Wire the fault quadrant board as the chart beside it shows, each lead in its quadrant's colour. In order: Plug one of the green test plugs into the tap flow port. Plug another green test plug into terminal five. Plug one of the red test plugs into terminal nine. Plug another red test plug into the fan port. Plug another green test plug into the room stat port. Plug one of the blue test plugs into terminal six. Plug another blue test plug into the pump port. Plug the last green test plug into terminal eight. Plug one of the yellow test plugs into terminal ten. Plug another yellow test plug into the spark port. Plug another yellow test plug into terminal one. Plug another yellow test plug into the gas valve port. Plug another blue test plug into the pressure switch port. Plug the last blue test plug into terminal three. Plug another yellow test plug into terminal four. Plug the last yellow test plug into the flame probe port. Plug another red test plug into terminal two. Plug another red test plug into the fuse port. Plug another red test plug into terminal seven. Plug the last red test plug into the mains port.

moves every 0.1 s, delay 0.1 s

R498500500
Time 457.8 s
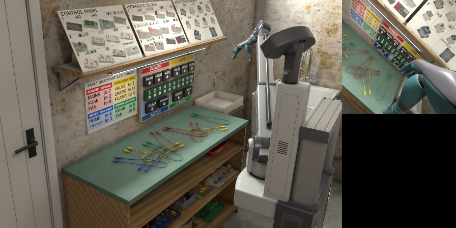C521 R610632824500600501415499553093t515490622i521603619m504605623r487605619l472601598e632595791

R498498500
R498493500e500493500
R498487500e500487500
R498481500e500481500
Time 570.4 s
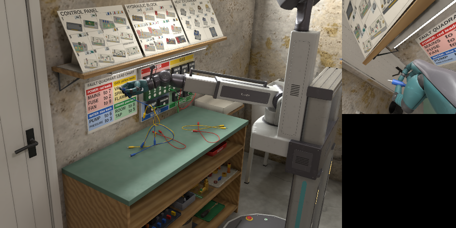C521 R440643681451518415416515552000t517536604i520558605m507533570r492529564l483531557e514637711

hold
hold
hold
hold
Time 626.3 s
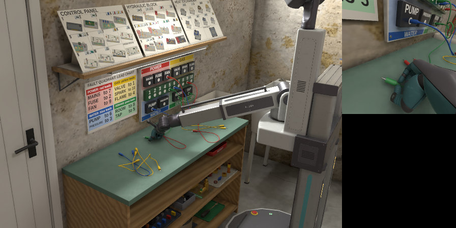C521 R468756786451587507519502598000t519535603i519557603m506536587r491532579l482532571e514706752

Rt499504501i501496499
Rt499503499i501497498m500500499
Rt499506497i501494496m500499498r501499498l501500499
R499501502t499503498i500498498
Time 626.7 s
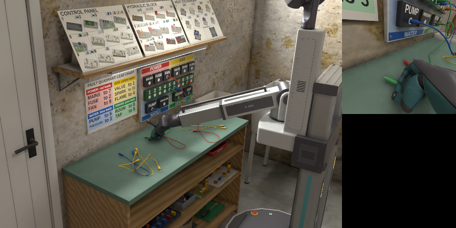C521 R468756786451587507519502598000t519537604i520554603m506536587r491532579l482532571e514706752

R500499502t499497500i499506501m500501500r500500499
R500498501t498493501i498512503m500501501l500500501
R499497501t498492502i498512503
R495498501500502501500t500494502
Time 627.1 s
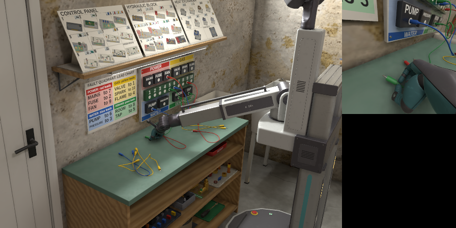C521 R468756787451587507519502598000t518535603i519559604m506536586r491531578l482532570e514705752

R491499501499505501500t500497500i499503500
R489501501499506501500
R490501501500505501500t500500499
R494501502
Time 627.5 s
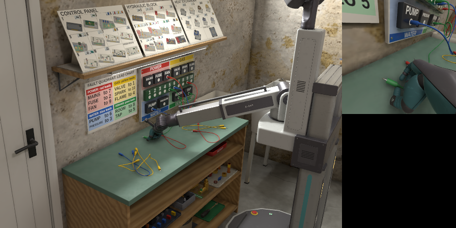C521 R465755787451586509524503597007t517529604i518566605m506537586r491531578l481532570e510705751

R498502502
hold
R500501501i500500501
hold
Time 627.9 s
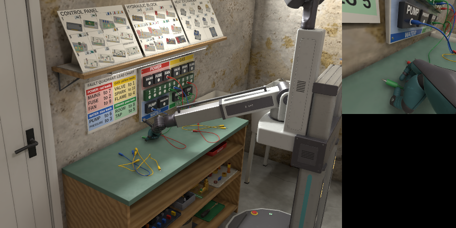C521 R463756787450586511526503596007t518529604i518566604m506537586r491531578l482532570e508706751

hold
R500495501
R500487501
R500481501
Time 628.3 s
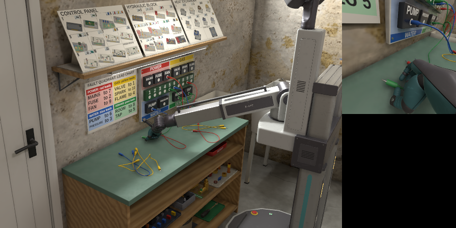C521 R463755787450586511526503596007t518529604i518566605m506537586r491531578l482532570e508705751

R499479501499501500500
R492483499499503499500
R485490498500505499500
R487498499
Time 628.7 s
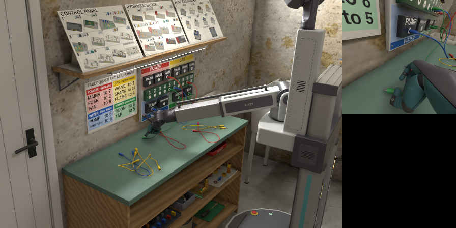C521 R462747787451586511528504596007t518529604i518566605m506537586r491531578l482532570e506698751

R495504501
R500511501
R501517501
R500518500
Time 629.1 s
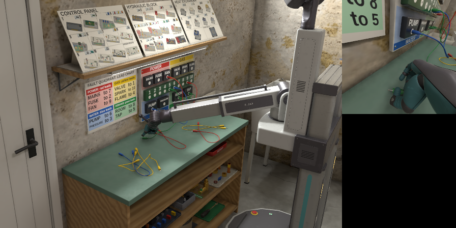C521 R459748787452587513531503595007t518529604i518566605m506537586r491531578l482532570e501699750

R500514501
R500510501
R500506501
hold
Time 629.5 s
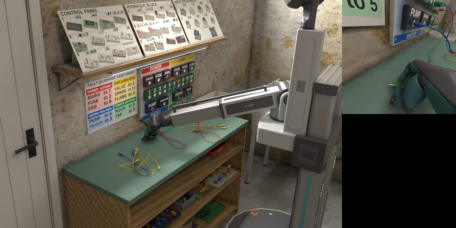C521 R459755787452587513531503595007t518529604i518566605m506537586r491531578l482532570e501705750

hold
R500500501
hold
R501500501499499500500t500502500i500498499
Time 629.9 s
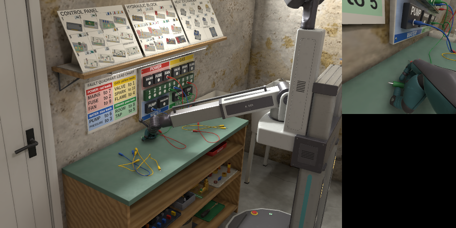C521 R459755787452587513531503595007t518529604i518566605m506537586r491531578l482532570e501705750

R502500500500492500500t500505500i501495499
R503501499500486500500
R503504499500489500500i501495499
R501506500t500502500i500495499
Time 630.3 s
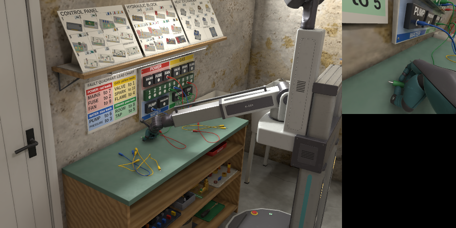C521 R459756786451587508521503598001t518533604i519562605m506536586r491531578l482532570e505705751

R500506501i500498500
Rt500501499i501496499
R500505501t500510495i502489494m500498496r500499496l501500497
R500503501t501517491i503483489l502499496
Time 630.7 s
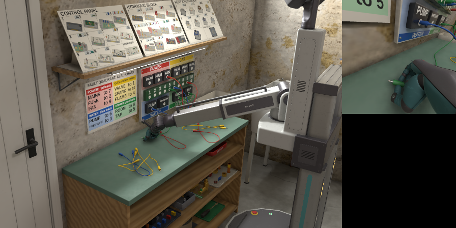C521 R460756786451587506517503599000t518534604i519559604m506536586r491531578l482532570e506706752

Rt502519490i504483488m500498496r500499496
Rt501519489i504483488m500498496r500499496l502500496
Rm500498496r500499496l502500496
Rm500499496r500499496l501500496
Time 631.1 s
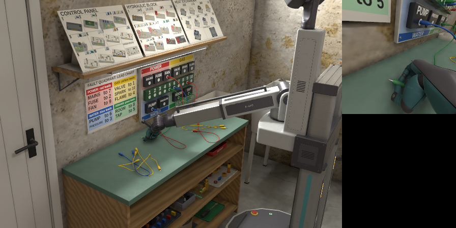C521 R460756785451587506517503599000t519536604i519557603m506534582r491530574l483531565e506706752

R500502502t501517490i504484489m500499496r500499496l501499496
R500499502t501514492i503487491m500499496r500499496l500499496
R501494501t500512493i502488493m500499496r500499496l500500497
R508488498t500509495i502491495m500499496r500499496l500500498
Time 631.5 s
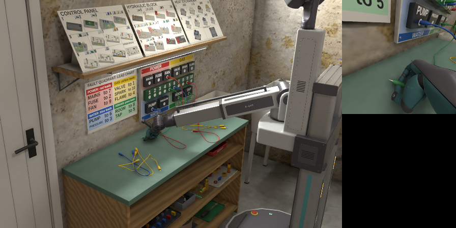C521 R460756785451587506517503599000t519536604i519557603m507533577r492529570l484530560e507706752

R516485494t500505497i501494497m500499496r500500496l500501498
R523485490t500504497i499495497m500500497l500501500
R527486489m500501499l500501502
R531487492t500503498i500495497m500501502r500501499
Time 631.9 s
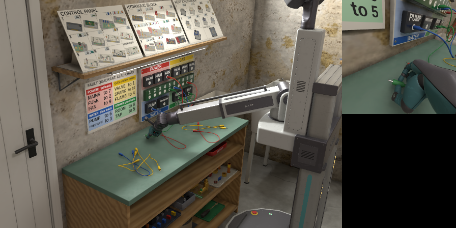C521 R466751783451587506517503598000t518536605i520558604m507532572r492529566l483531557e513701749

R535489497t500504498i501494497r500501500l501500503
R541491504t500504497r500501499
R546493510t500505497i501493496m500500499r500500498l501500501
R549494514t500504497r500500497l501500500
